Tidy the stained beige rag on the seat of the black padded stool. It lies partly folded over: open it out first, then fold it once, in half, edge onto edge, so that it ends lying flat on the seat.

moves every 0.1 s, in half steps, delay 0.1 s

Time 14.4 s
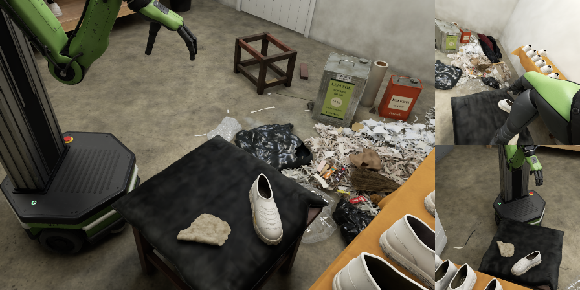C541 R472603462500600501600500498096t515488623i521606624m504606625r487607622e404612459

hold
Rm500498500
Ri498500500m500481499r500489501
Ri496500500m500456485r500458494
Ri495500500m502445462r502437467
Rm502458456r503449447
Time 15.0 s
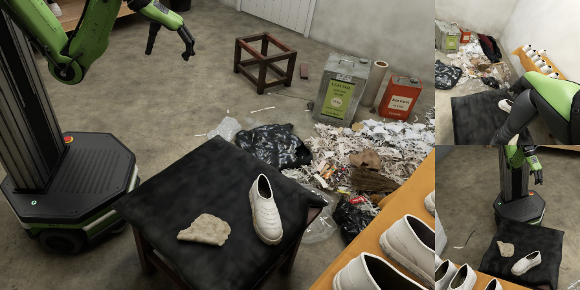C541 R472603462500600501600500498086t515488623i518605624m504573618r487578620e404612459

Ri498500500m502482469r502477457
Rr501496479
Rm500499494r500499493
Rt500501500i500499500m500500495r500500495
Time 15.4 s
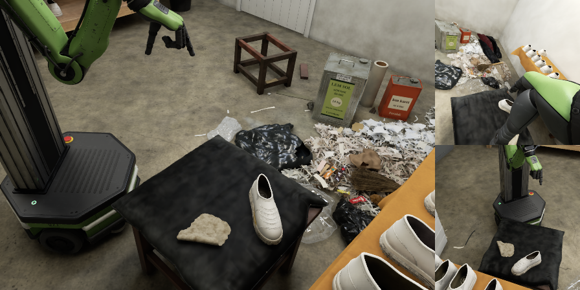C541 R472603462500600501600500498072t515488623i516605624m506544579r490540571e404612459

R519518485497504501500t500509501i500491501
R545544462495512506500t500513501i500488501
R561564443494516508500t500515501i500485501
R564570433492518507500t500513500i500486500
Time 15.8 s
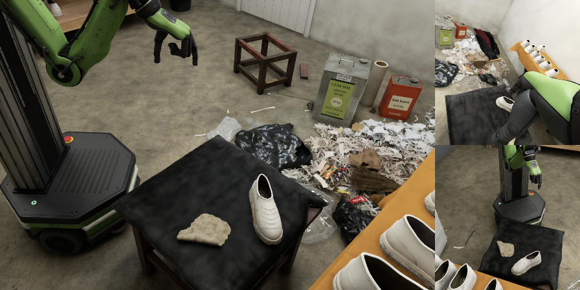C541 R478609456497600499600503493056t515498624i516595625m506544574r490540567e405612456

R556570427493518505500t500513500i500487500
R549570424491518505500t500514500i500488500
R542570418491518505500t500513500i500488500
R535570415491518505500t500510500i500488500
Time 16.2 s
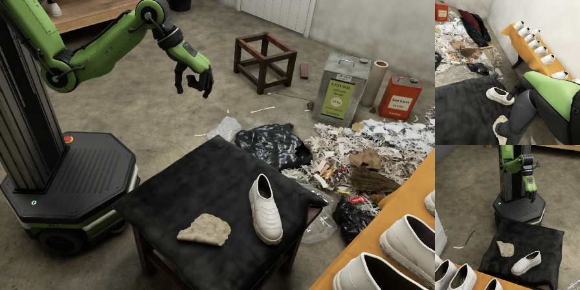C541 R489624441491599494598507480031t515514624i516578625m506544574r490540566e406611446

R526568410492518503500t500509500i500488500
R519566407492518503500t500509500i500490500
R514562404492518503500t500509500i499495500
R508560402492518503500t500503500i500497500
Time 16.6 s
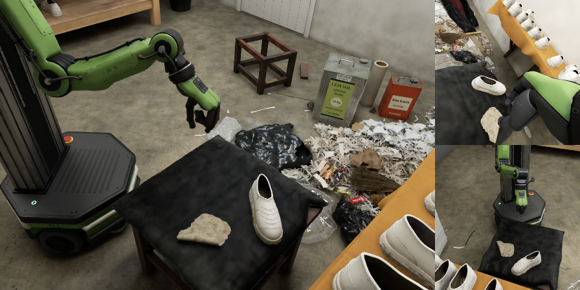C541 R494638422487599490594509467013t515526624i516564625m506544574r490540566e406608437

R500558400493518501500t500504500
R492554398493518501500t500500499i500498500m500500499r500500499
R490538424496514500500t500502500i500499500m501500500
R493516463m500500501
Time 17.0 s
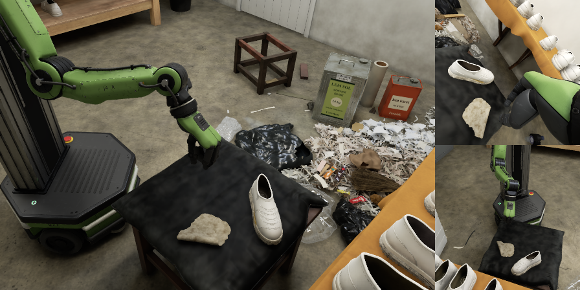C541 R493650402483598487588509454008t515530624i516563626m506544574r490540566e406605428

R497502492498500499500m500500501
hold
R498498499500500500500
R500502500
R500512500e500512500
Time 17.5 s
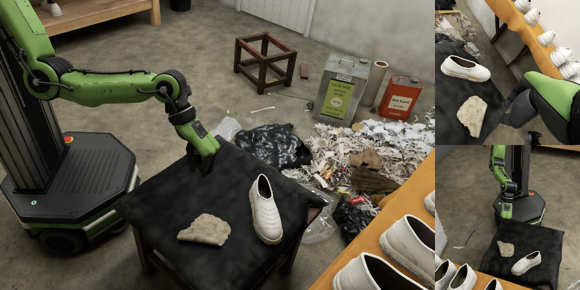C541 R493651399483598487588508453007t515531625i516562626m506544575r490540566e406604426

R500526500e500528500
R500538500e500540500
R500548500e500544500
R500554500e501544503
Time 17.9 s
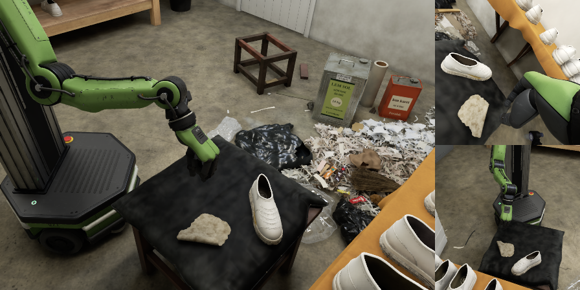C541 R493656399483598487588509453007t515531625i516562626m506544575r490540566e406609426

R499550502e499544502
R502542501e500542500
R502540501e500542500
R500540500e500542500
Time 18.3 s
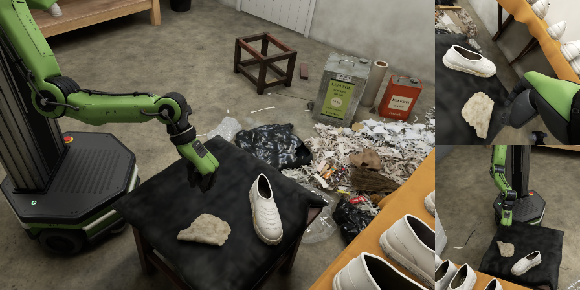C541 R493667399483598487588509453007t515531625i516562626m506544575r490540566e406618426

R500542500e500542500
R500542500e500542500
R500540500e500542500
R499542502e500542500
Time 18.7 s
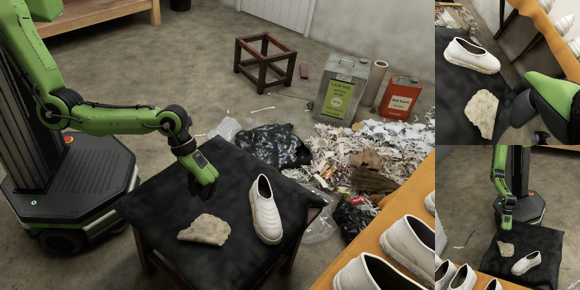C541 R493676399483598487588509453007t515531625i516562626m506544575r490540566e406627426

R499542502e500542500
R500540500e500542500
R500540500e500542500
R500538500e500542500
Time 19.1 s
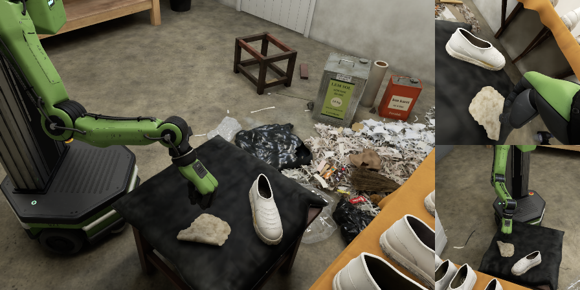C541 R493685399483598487588509453007t515531625i516562626m506544575r490540566e406636426

R502530501e501540498
R500516500e501526498
R500504500
hold
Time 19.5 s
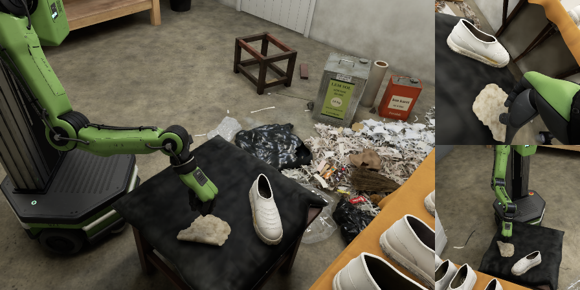C541 R493691399483598487588509453007t515531625i516562626m506544575r490540566e406644426

hold
hold
R516524512507500508500
R532546525513502515500
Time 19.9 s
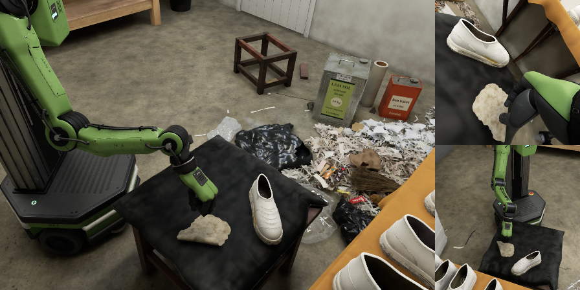C541 R493691399483598487588509453007t515531625i516562626m506544575r490540566e406644426

R538552532516502517500
R533548527514502516500
R522536520509500509500
R511526510505500504500
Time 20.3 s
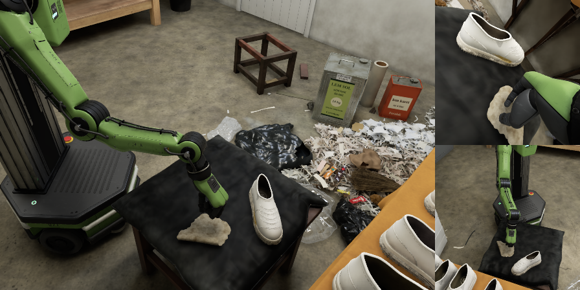C541 R499701405472596497585523453007t515531624i516562626m506544575r490540566e420638432

R503522504502500501500
R502516501
R500510500
R500504500
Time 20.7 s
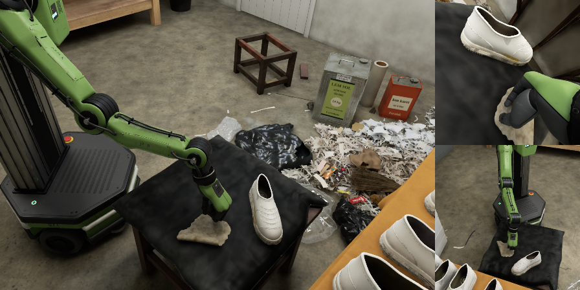C541 R501706406470596499585526454007t515531624i516562626m506544575r490540566e425635433

Ri499501500
hold
Ri499502500
R498504499
R498508499
hold
Ri499503501
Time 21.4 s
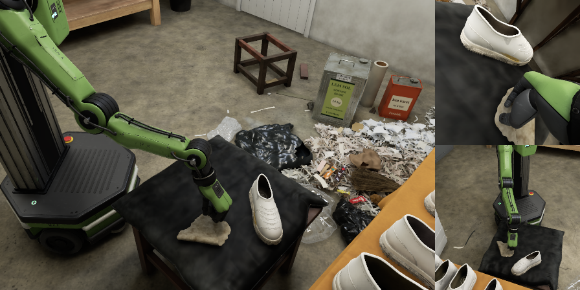C541 R501706406471596499585525454006t515531625i516561625m506544575r490540566e425634433

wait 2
R494506508i499505502
R488506516501498503500
R480506528
R474510534502496501500i500503500
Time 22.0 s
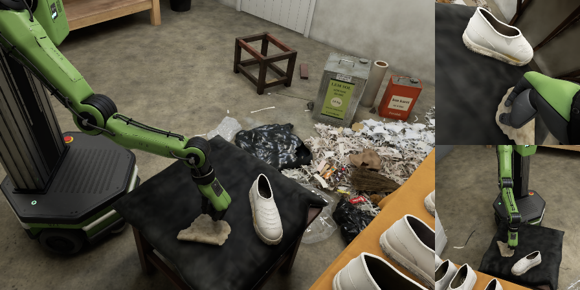C541 R500706408471596499586525455008t515531625i515565626m506544575r490540566e423636434

R467512535i500502500
R463512531501496503500i500501500
R458512526i500497500
R455512523
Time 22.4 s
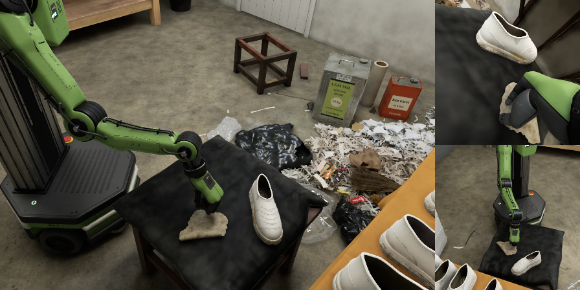C541 R494705414472596498587524457010t515531625i514568627m506544575r490540566e415643435

R454512517500500504500i501495499
R453512510500502504500
R454510504i501496499
R453508499499504506500i500497499
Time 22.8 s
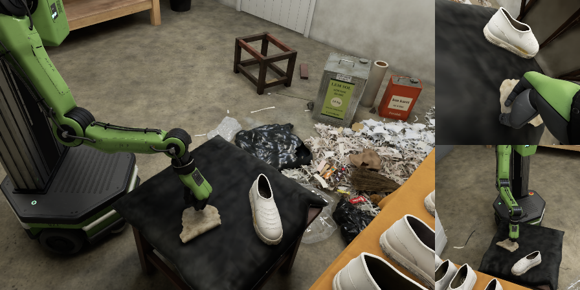C541 R486706416472596497587524456008t515531625i515563626m506544575r490540566e406648435

R455508496497504505500
R457506492498506504500
R456506490498506504500
R460504487496506503500i500501500
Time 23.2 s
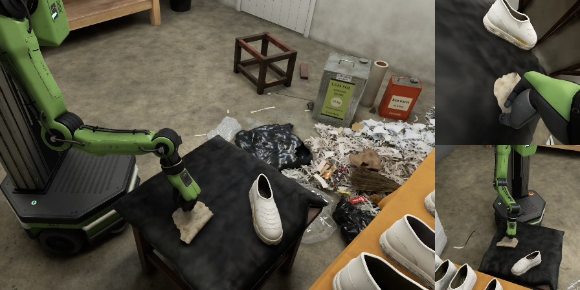C541 R477706415470595497585525453006t515531625i516560625m506544575r490540566e398651434

R473492491498504499500
R488480492496500494500i499503501
R505464480492494485500
R512458461486488480500
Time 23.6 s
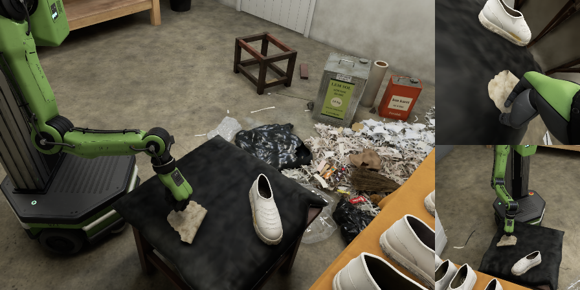C541 R473704413473596495585521452007t515531625i515562625m506544575r490540566e392652431

R518454453483486476500
R518458455483486476500
R511474472490490484500
hold
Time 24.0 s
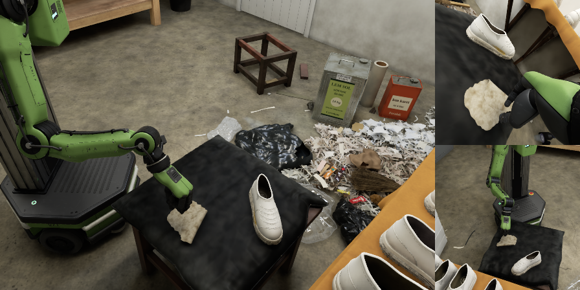C541 R477695404490598481591502459007t515531625i515563625m506544575r490540566e386650424

hold
R500500500500500500500
R499504502501500498500
R505528513505498494500
R511554523509498491500
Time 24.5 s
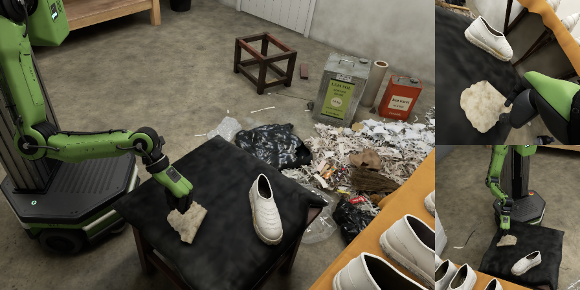C541 R477695403492598481591500460007t515531625i515563625m506544575r490540566e385650423

R509556522509498491500
R505540513505498494500
R502528505
R501518503501500498500
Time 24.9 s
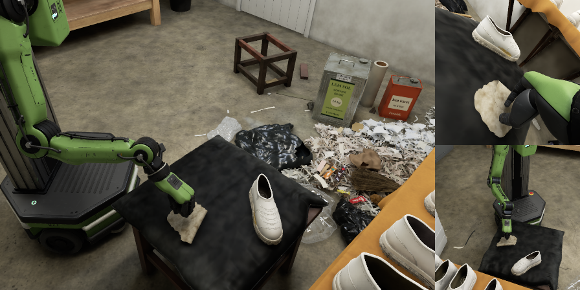C541 R479705407497599486592497461007t515531625i515563625m506544575r490540566e384652427

R501510503501500498500
hold
hold
hold
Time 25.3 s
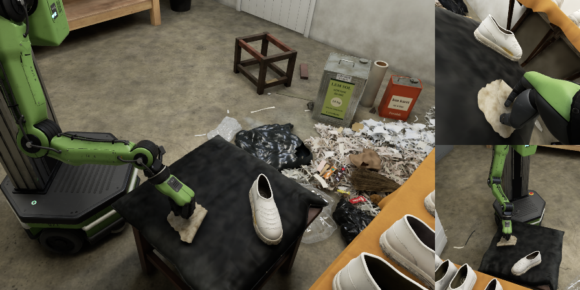C541 R480707408499599487592496461007t514531624i515563625m506544575r490540566e384652428

R509504495498500504500t502492500i500508500
R518502491t502481500i500516500
R524502487498500504500t503471498i500524500
R524502487t503463497i500526500
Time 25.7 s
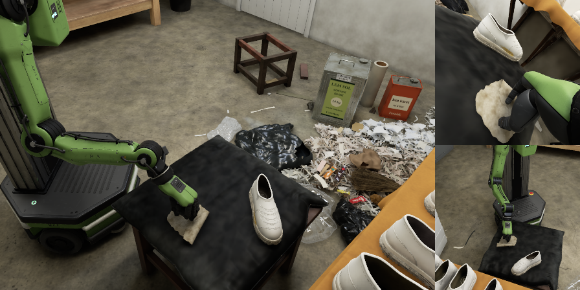C541 R482707407497599486592498462023t514520624i515573626m506544575r490540566e387652428

R523500489500500496500t503458493i500524500
R523494489499500488500t502465490i500520497
R529482485t499490497
R539474484497500496500t498508503i500505499
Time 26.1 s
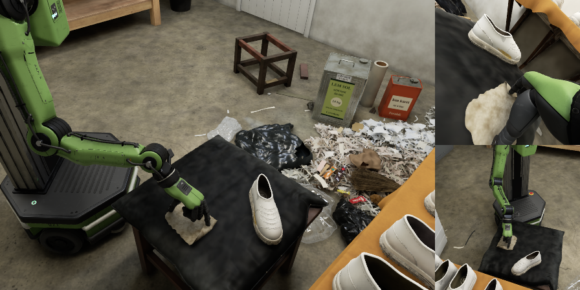C541 R487706404501599486592494462084t517474617i515603624m506544575r490540566e391651428

R547472481497500501500t498514506
R547472481t499510504
R528464489498502504500
R504458497499506506500
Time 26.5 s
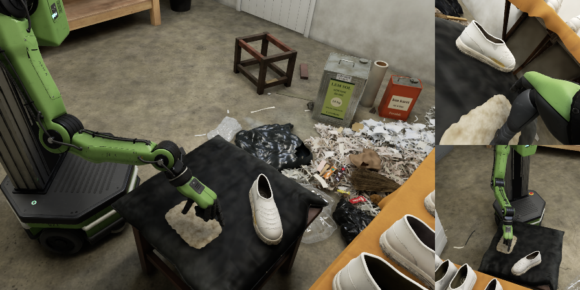C541 R497700401500599484592494461073t515487622i515606624m506544575r490540566e400647428

R484464501505514504500
R471476504512524499500
R463486507515530496500
R461486507516532495500
